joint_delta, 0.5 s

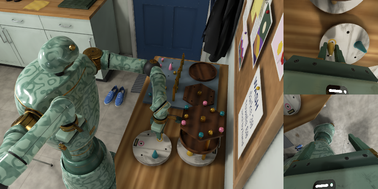R joints 137 56 -90 141 -89 115 -132, 274 -201 245, 0 0 -100, 0 -100 0, 110. L joints 89 22 -81 90 121 -118 105, 514 82 61, 0 1 -100, -2 -100 -1, 24. Torso joints 295. Base. Camera 744 -541 1016, -32 63 -71, 91 41 -5

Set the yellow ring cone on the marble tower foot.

L495492503492493505490476 B500500500
